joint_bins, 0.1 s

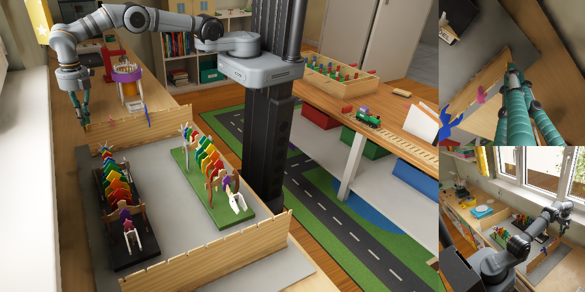R joints 16 -15 69 40 -24 82 -110, 733 -58 169, 3 -1 -100, 100 -8 3, 8. Torso joints 797. Base. Camera 797 1036 710, -42 -71 -56, -86 51 0

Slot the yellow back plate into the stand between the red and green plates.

126 130 124 126 126 135 125 0 128 128 128 128
